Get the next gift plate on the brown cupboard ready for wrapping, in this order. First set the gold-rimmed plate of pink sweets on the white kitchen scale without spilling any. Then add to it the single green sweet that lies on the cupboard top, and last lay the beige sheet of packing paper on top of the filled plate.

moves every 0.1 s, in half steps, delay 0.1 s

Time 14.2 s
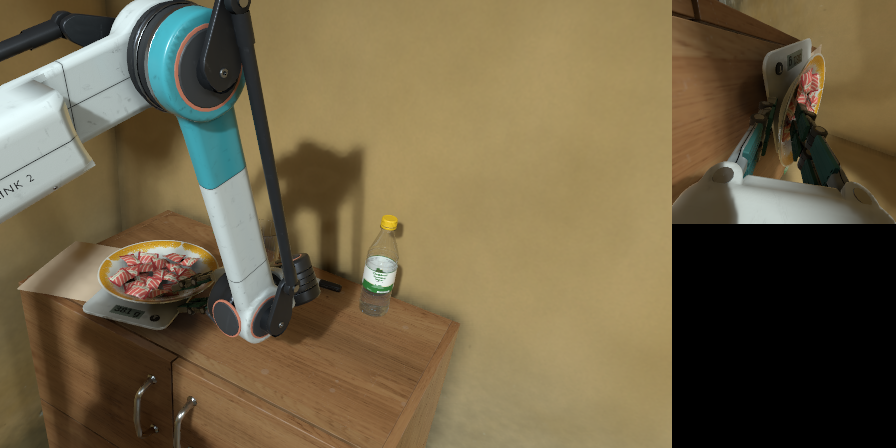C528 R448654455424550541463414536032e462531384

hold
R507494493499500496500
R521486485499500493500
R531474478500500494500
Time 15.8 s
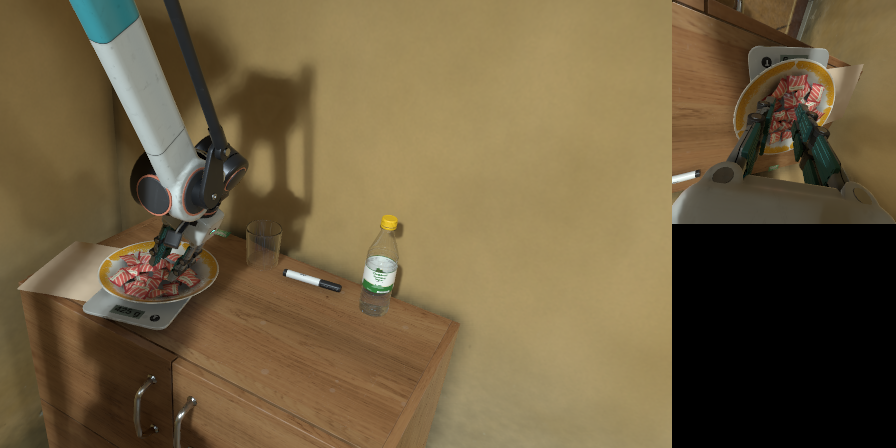C528 R436638458465591524415459534032e434496378

R446498519493492465500
R446498519495492466500
R446498519495492466500
R445498521495492466500
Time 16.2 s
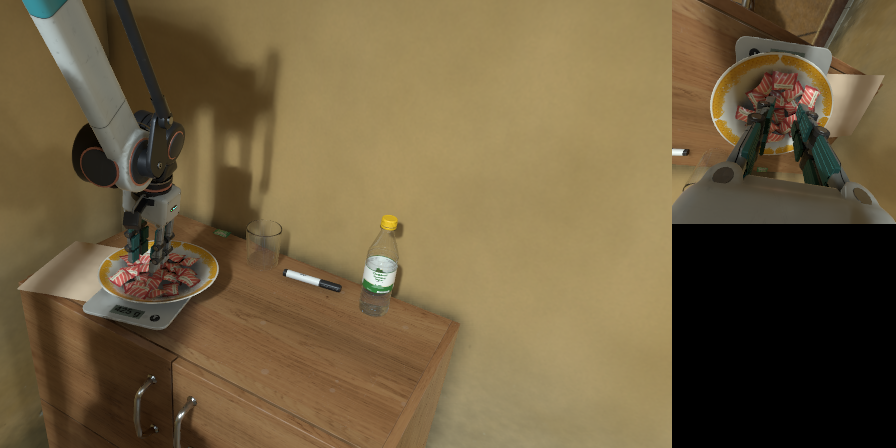C528 R425638463489598517405485529032e419493380

R445498521495492466500
R446498519495490466500
R446498519493490465500
R446498519493492465500
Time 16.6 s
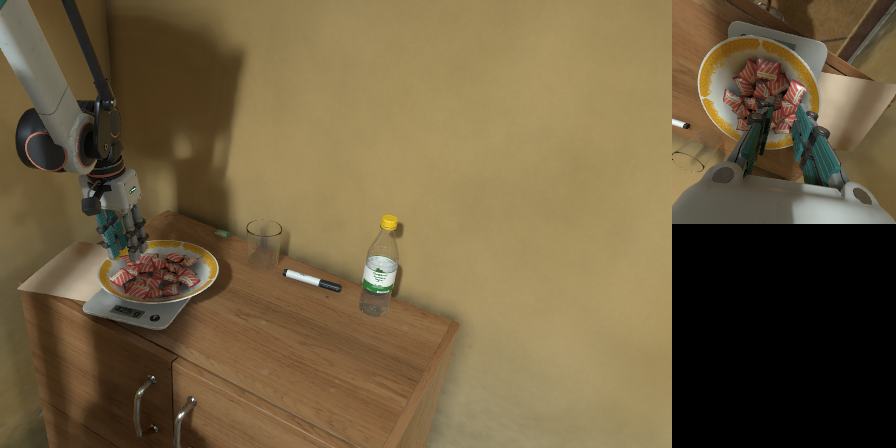C528 R413638468515598513403512522032e405494383

R446498519495492466500
R446498519495492466500
R446500519495492466500
R449502519493490465500
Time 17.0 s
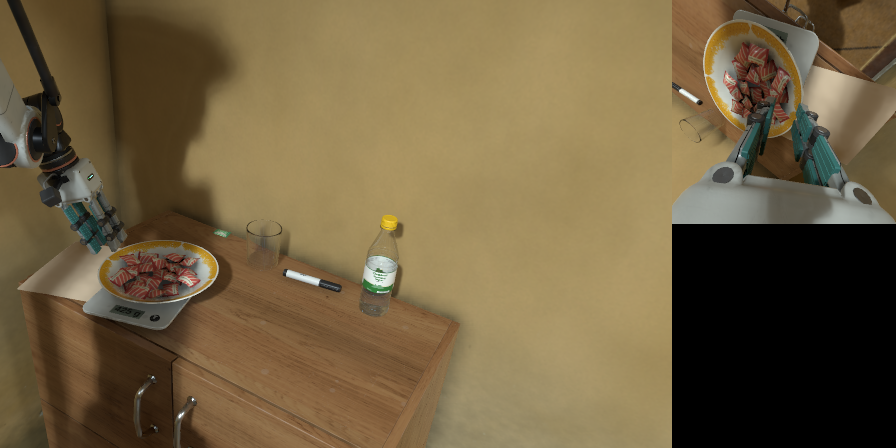C528 R401639473540591510409538515032e391500387

R455504519493490465500
R462510515493492467500
R467518512493492467500
R474524511495492466500
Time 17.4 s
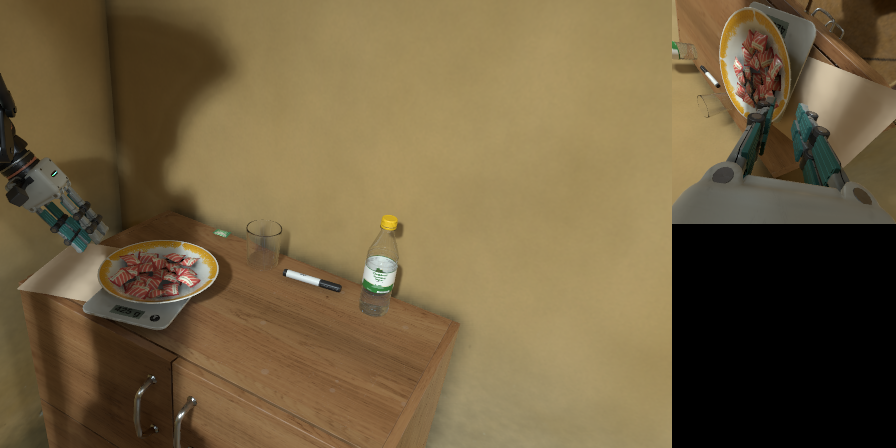C528 R391641477562578508421561506032e378511392

R483532508493490465500
R491538506495490466500
R499544504495492466500
R503542500493494470500
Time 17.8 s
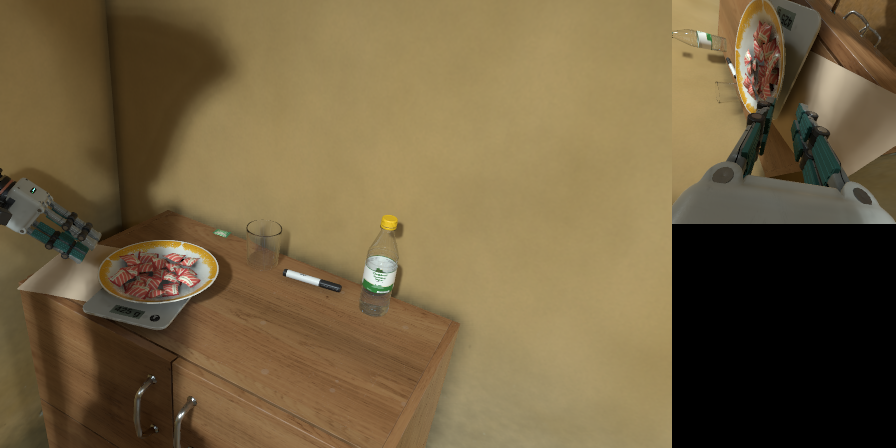C528 R387649479580559510440580498032e368529397

R504534499495494477500
R504522499497496486500
R503508500500498494500
R501500499
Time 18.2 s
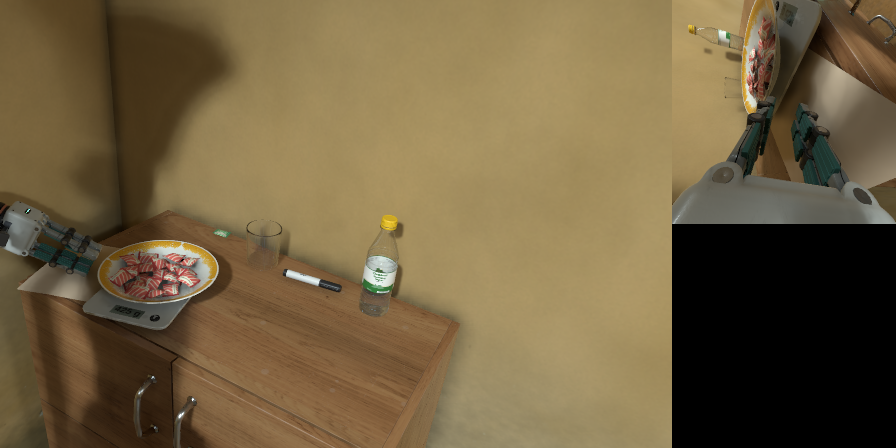C528 R388656480588547512454588493032e363544400

hold
hold
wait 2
R506498500
hold
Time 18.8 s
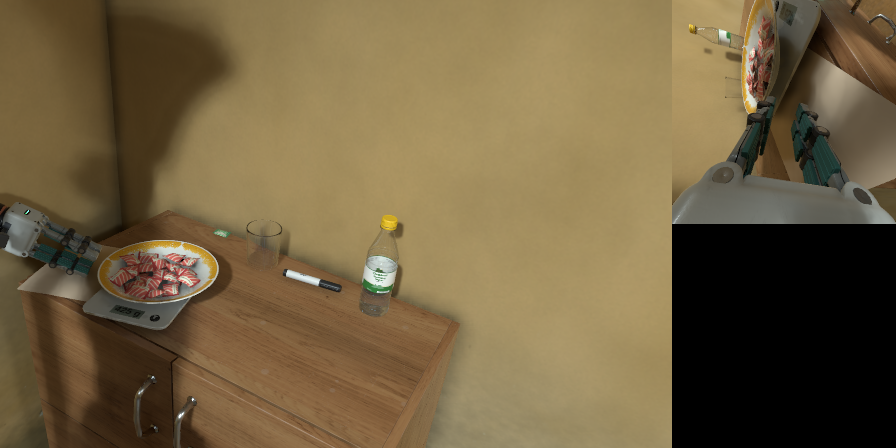C528 R388656479588547512454588493032e363545400

hold
hold
hold
hold
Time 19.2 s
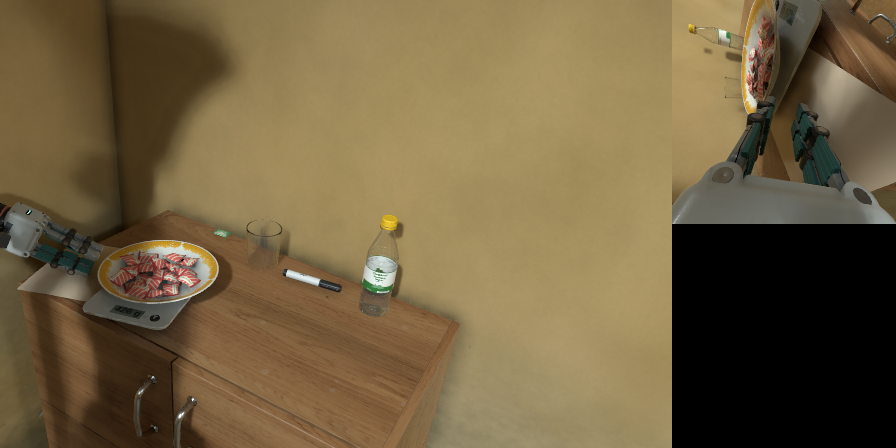C528 R388656480588547512454588493032e363545400

hold
hold
hold
R501496499500500500468
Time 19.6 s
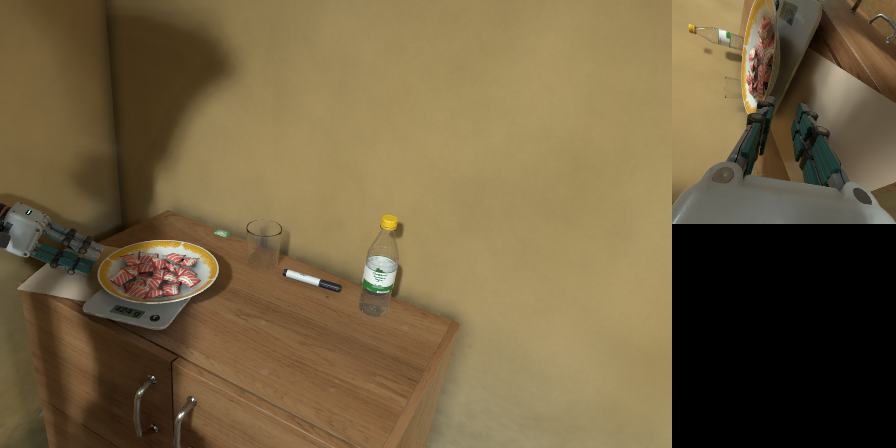C528 R388656480588547512454588493032e363545400

hold
hold
hold
hold
hold
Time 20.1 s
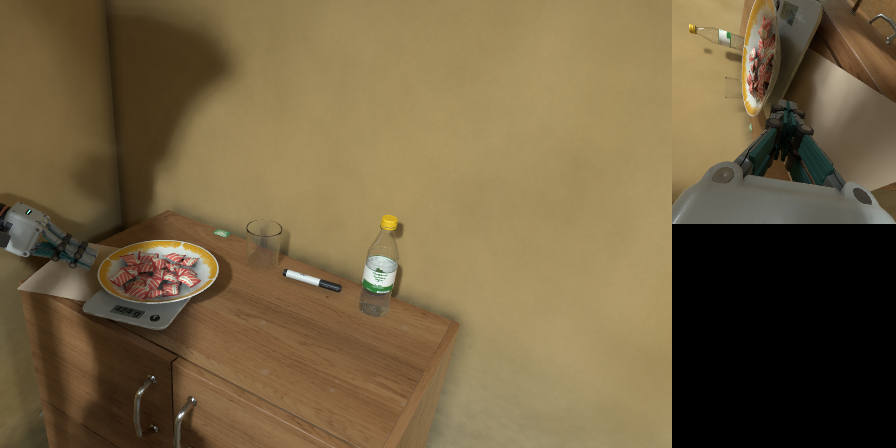C528 R388656480588547512454588493000e363544400

R507500501
R523506503
R537510503500500503500
R545510503
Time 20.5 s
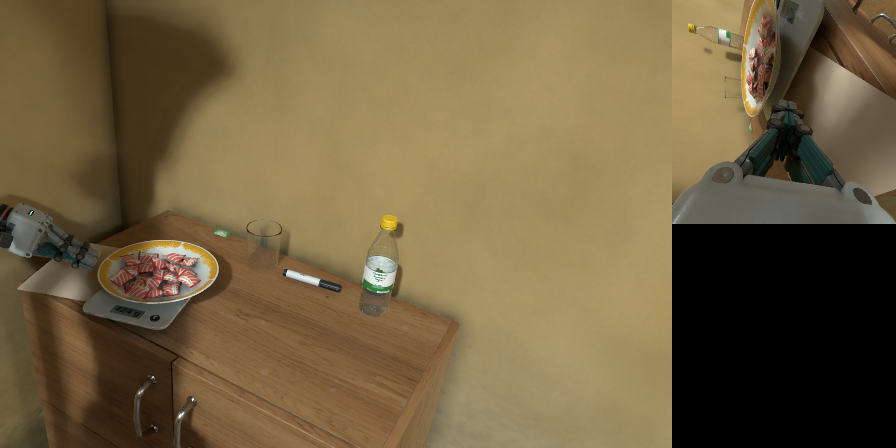C528 R390657480588547512454588493000e364545401

R544510502500502503500
R534508500
R528504497
R528500492
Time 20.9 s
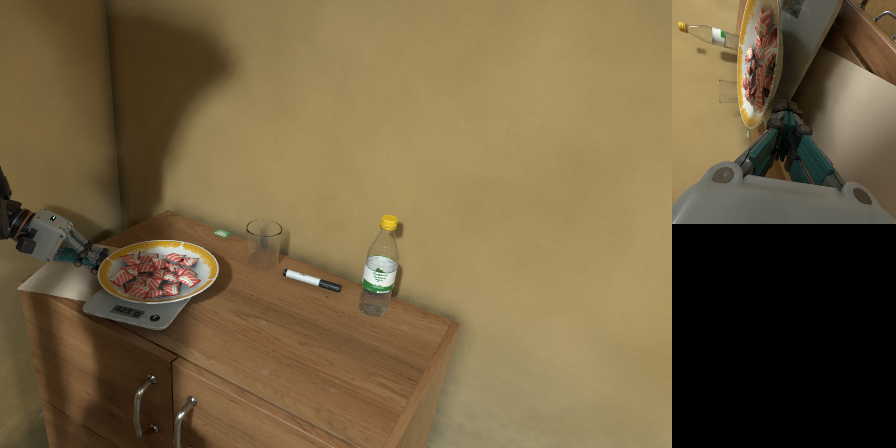C528 R399659481587548511452587494000e369546403

R531500489
R534500489
R534500489
R534500489
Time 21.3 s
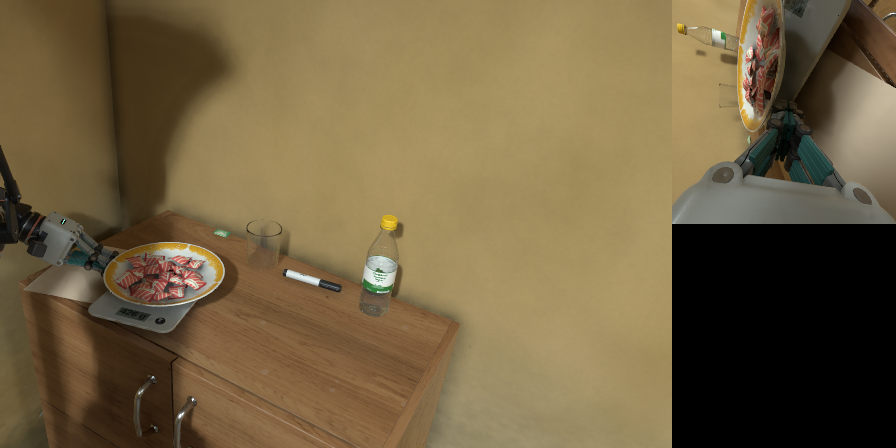C528 R405660479587548511452588493000e372544404

R530500490
R518500493
hold
hold
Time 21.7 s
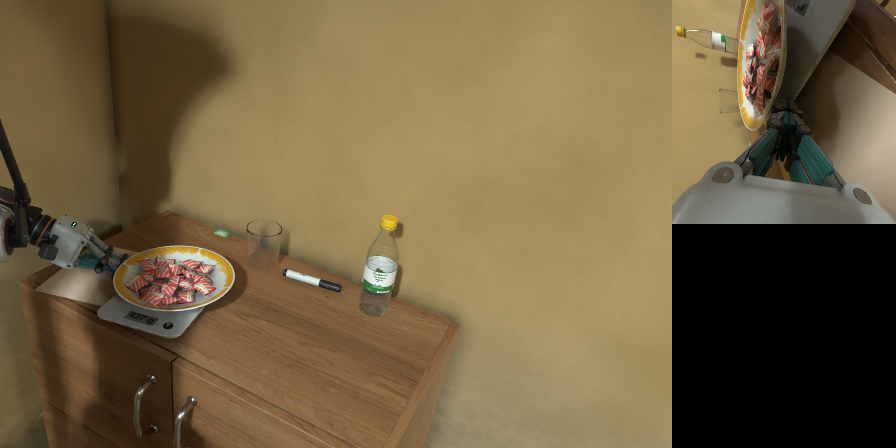C528 R410660478587548511452588493000e374543404

R509500497
R513500496
R514500494
R514500494
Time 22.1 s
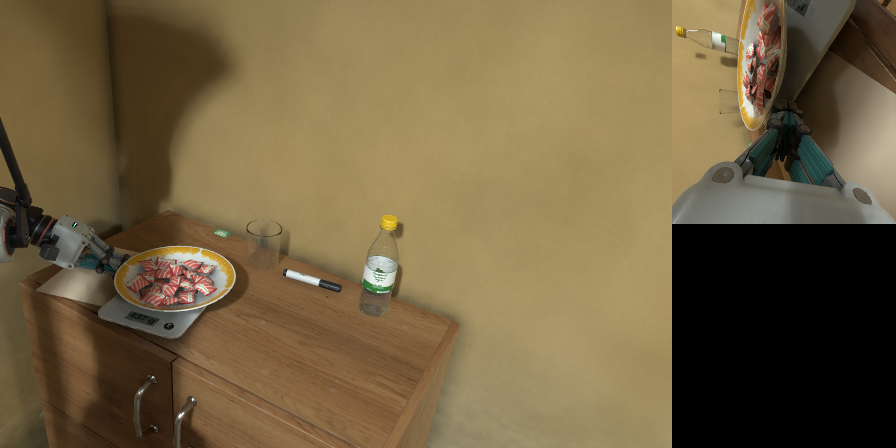C528 R410660478587548511452588493000e375543404

R513500496
R507500496
R499500499
R492502500
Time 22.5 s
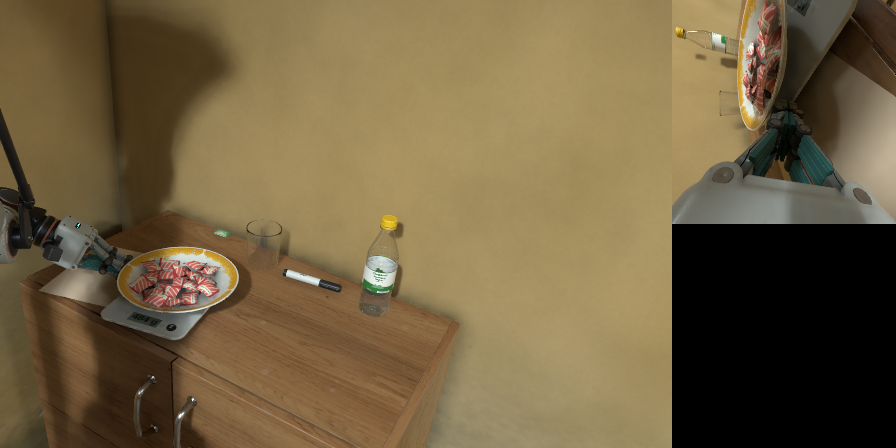C528 R412660477587548511452588494000e376542404

R489506503
R489508503
hold
R499500499
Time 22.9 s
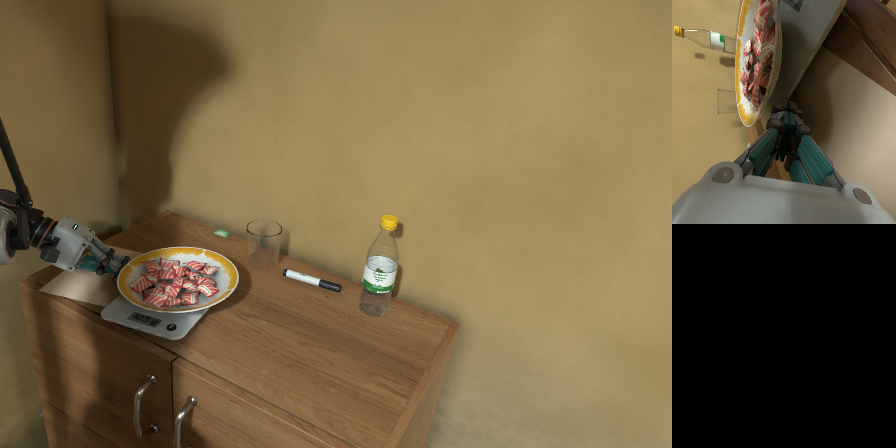C528 R410661478587548511452588493000e375544404

hold
hold
hold
hold
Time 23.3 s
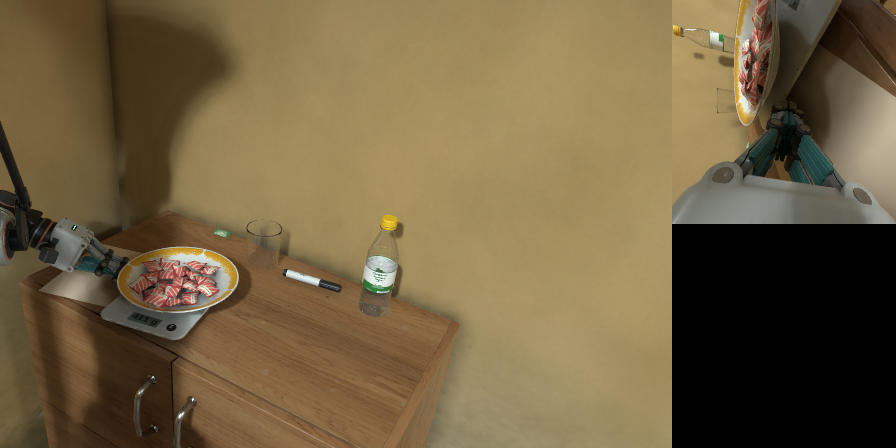C528 R409661478587548511452588494000e374544404

hold
hold
hold
hold
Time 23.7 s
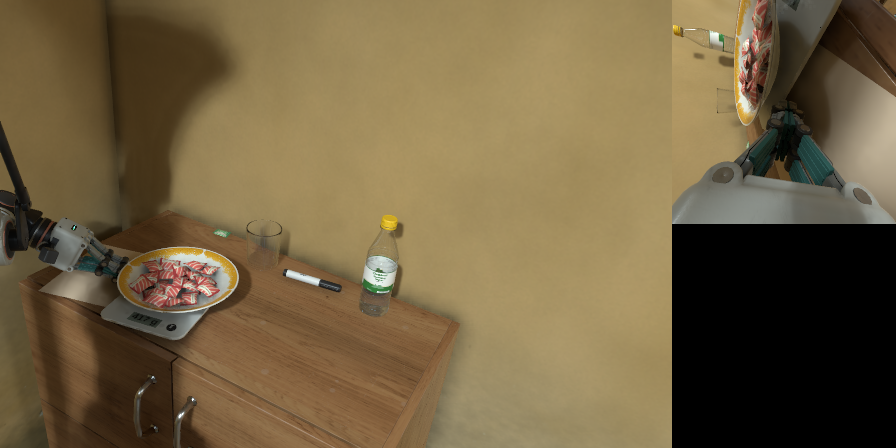C528 R409661478587548511452587494000e374544404

hold
R501502499
R501504499
R501504499
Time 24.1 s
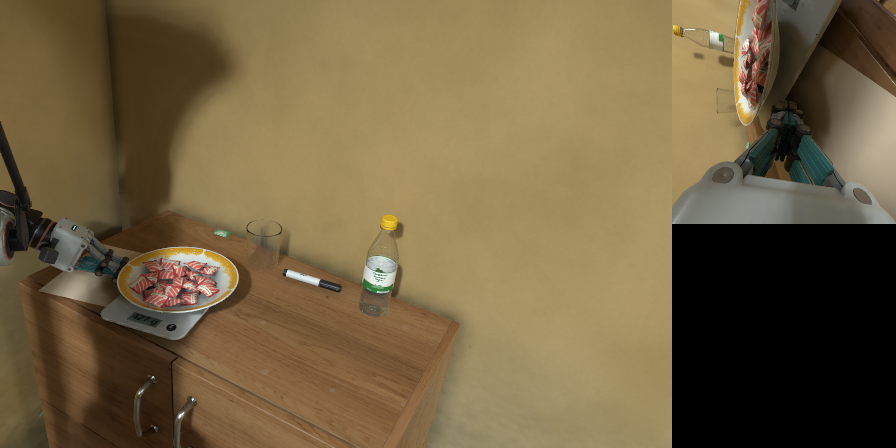C528 R409662478587548511452587494000e374545404

R501504499
R501498499
hold
hold
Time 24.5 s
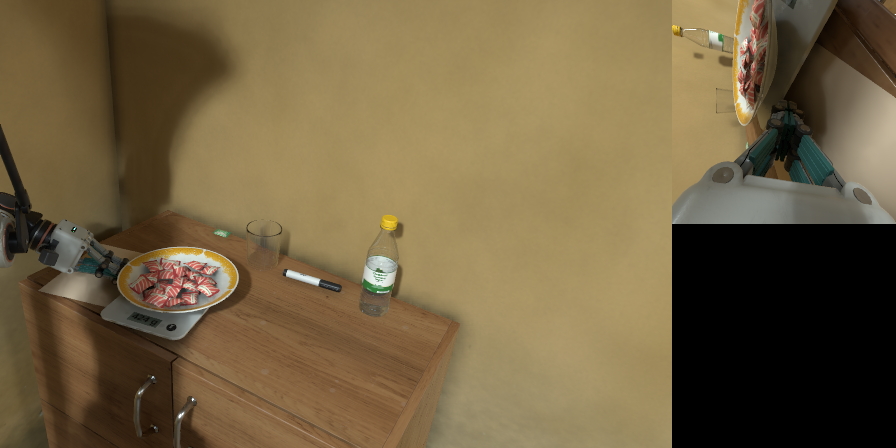C528 R409662478587548511452588494000e374545405

hold
hold
hold
R500498497
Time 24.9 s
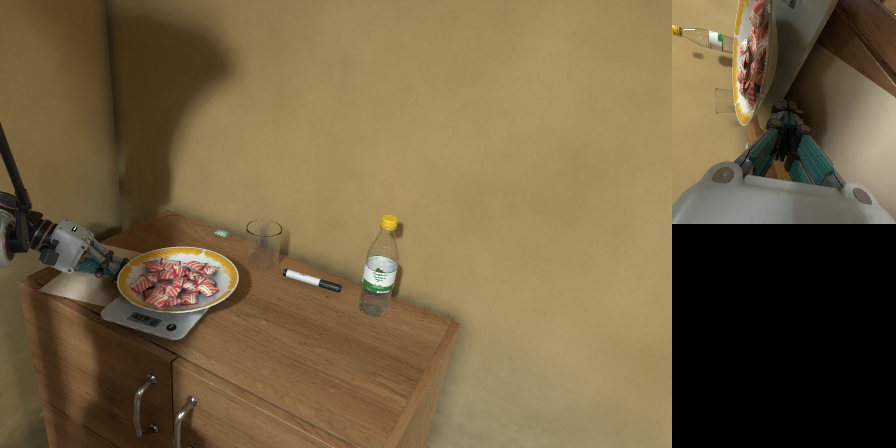C528 R409662478587548511452588494000e374545404

R497500500
R490500501
R483500503
R482500504
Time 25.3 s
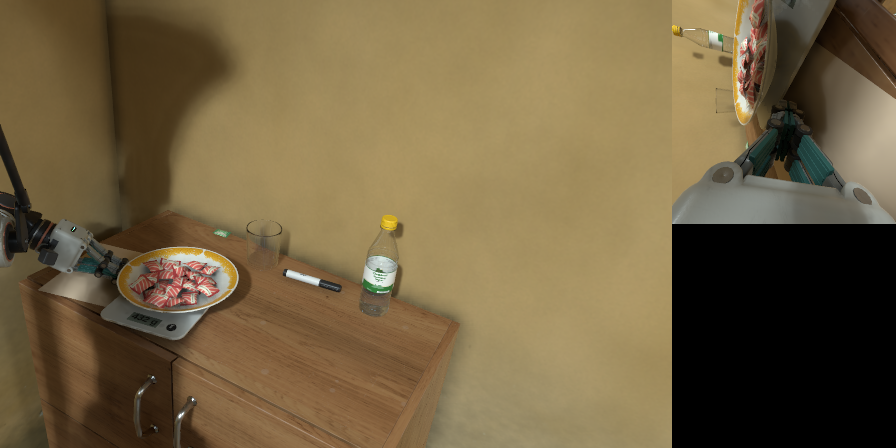C528 R409662478587548511452588494000e374546404

R480500506
R482500504
R486500503
R492500500
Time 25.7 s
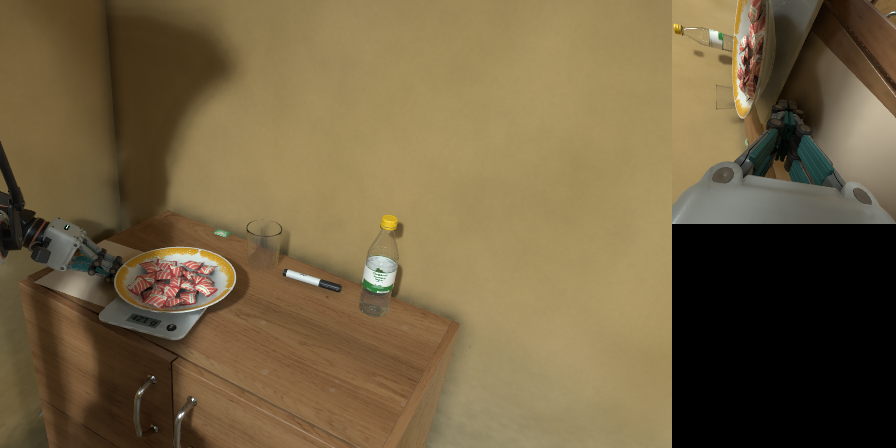C528 R405662479587548511452588494000e372547404

hold
hold
hold
hold
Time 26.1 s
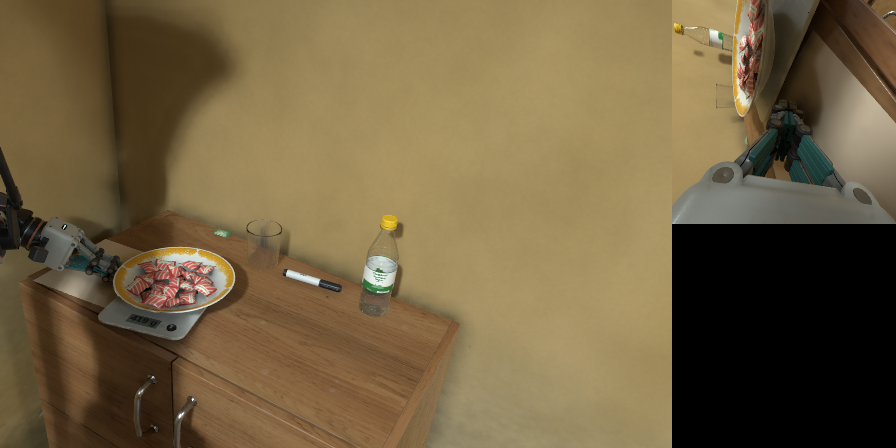C528 R404662479587548511452588494000e371547404

hold
hold
hold
hold
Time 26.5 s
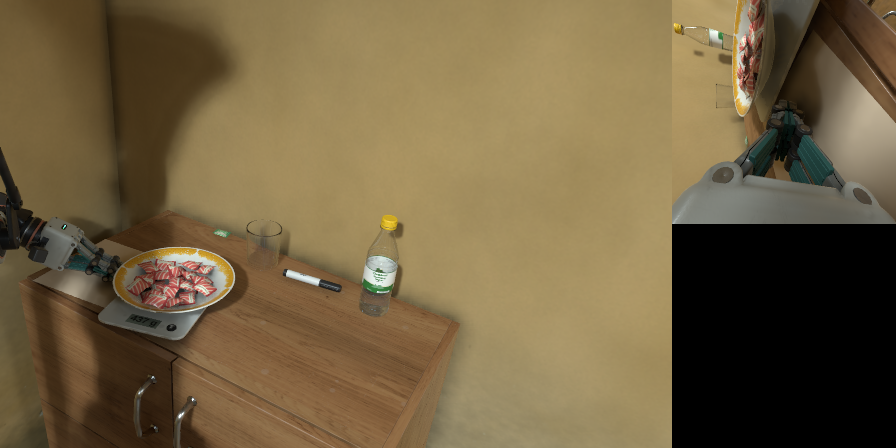C528 R404662479587548511452588494000e371547404

hold
hold
hold
hold
